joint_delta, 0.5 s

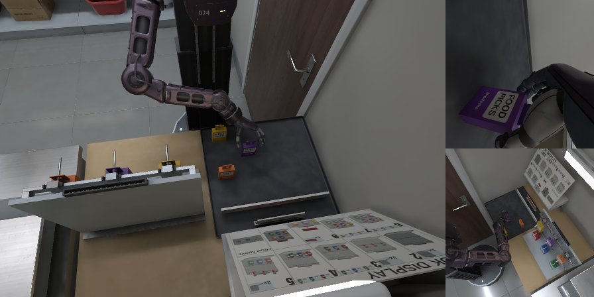R joints 50 26 -89 101 11 -39 -2, 482 67 954, 67 -2 -75, 3 100 0, 62, tips 13 2 105, 17 77 105, 3 77 106, -11 77 102, -23 77 91. Torso joints 829. Base. Camera 887 -150 1768, -44 13 -89, 21 98 4

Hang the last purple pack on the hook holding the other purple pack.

R498500501498499502499487t500505500i500495500m500495500r500494500l500494500 B500500500
